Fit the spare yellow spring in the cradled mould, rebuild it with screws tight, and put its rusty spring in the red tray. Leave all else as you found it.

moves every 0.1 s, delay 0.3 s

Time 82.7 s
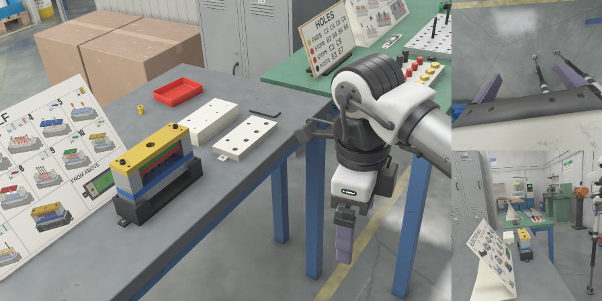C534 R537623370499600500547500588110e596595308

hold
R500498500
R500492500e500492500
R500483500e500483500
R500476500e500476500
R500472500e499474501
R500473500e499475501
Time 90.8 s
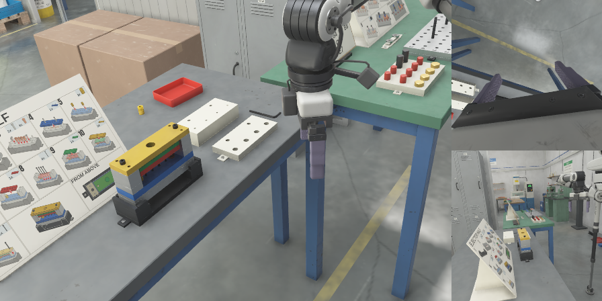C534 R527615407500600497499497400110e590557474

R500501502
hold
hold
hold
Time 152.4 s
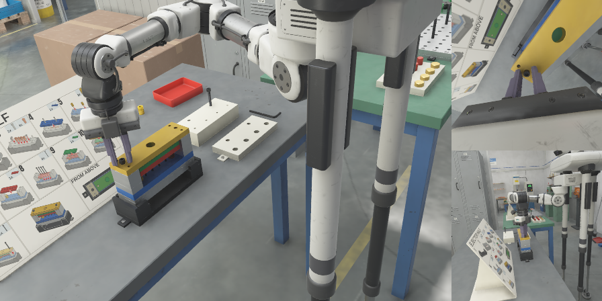C534 R432639449500600500599500511021e482586524

R500500500500564500500
R500500500500564500500
R500500500501564500500
R500499500501564500500e501490499
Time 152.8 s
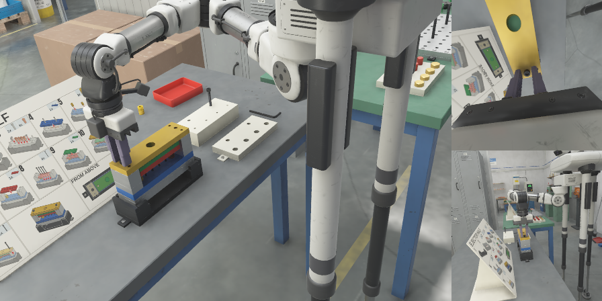C534 R432639449500600500571500429021e482581524

R500500500500564500500
R500500500500564500500
R500500500500564500500
R500499499501564501500
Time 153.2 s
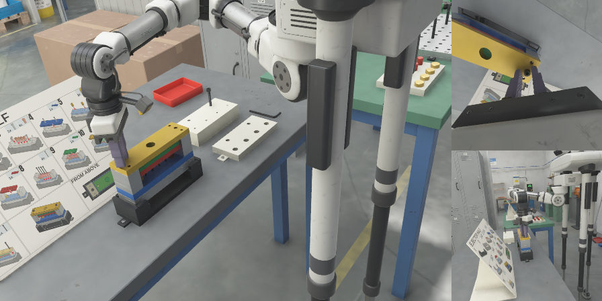C534 R432639449500600500489500401021e483577523

R500500500500563500479
R500500500500559500500
R500500500500552500500e502489497
R500500500500533500500
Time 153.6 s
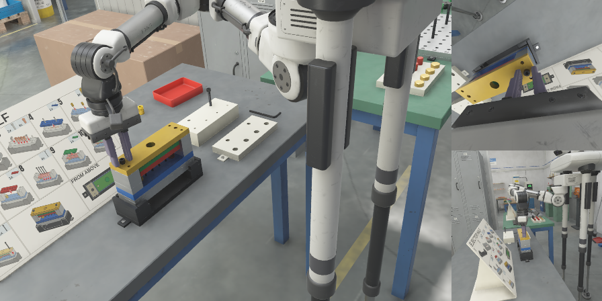C534 R432639449500600500415500447021e484571522

hold
R500500500500502500500
hold
hold
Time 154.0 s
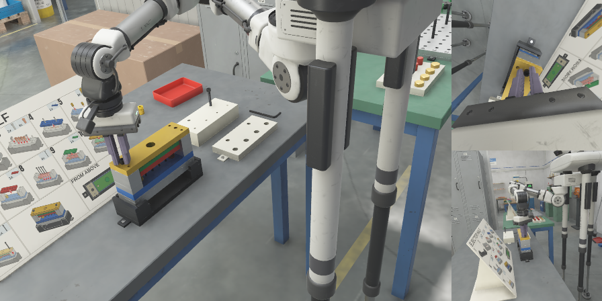C534 R432639449500600500400500504012e484566521

hold
R500500500500480500500
R500500501500459500500
R500500501500444500500
R500500501500439500500
R500500500500436500500
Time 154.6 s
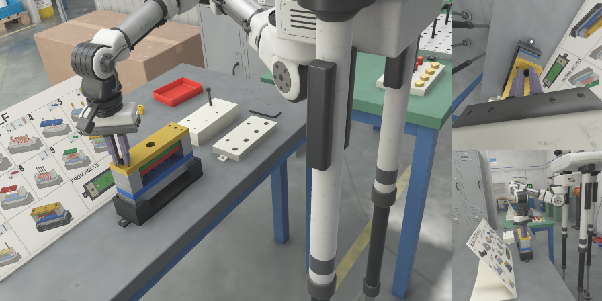C534 R432639449500600500400500495012e484566521

R500500500500436500500
R500500500500436500500e497518503
R500500501500436500500
R500500501500436500500
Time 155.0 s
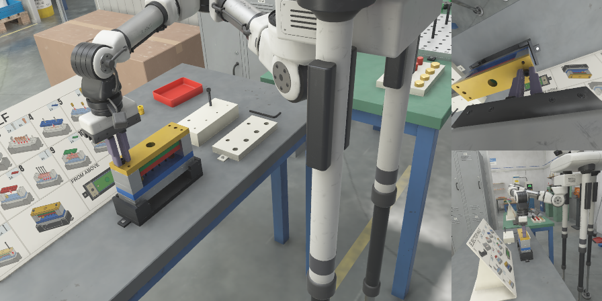C534 R432639449500600500428500431012e483572523

R500500501500436500500
R500500501500436500500
R500500501500436500500
R500500501500436500500
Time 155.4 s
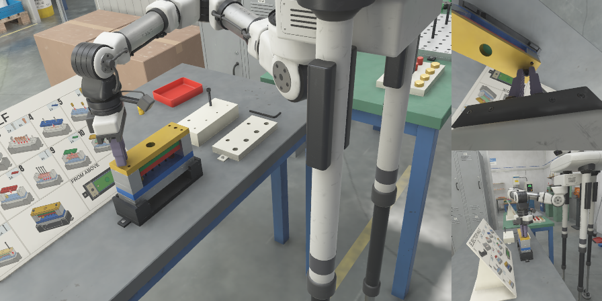C534 R432639449500600500520500402012e483578524

R500500501500436499500e498514501
R500500501500436499500
R500500501500436500500
R500500501500436500500
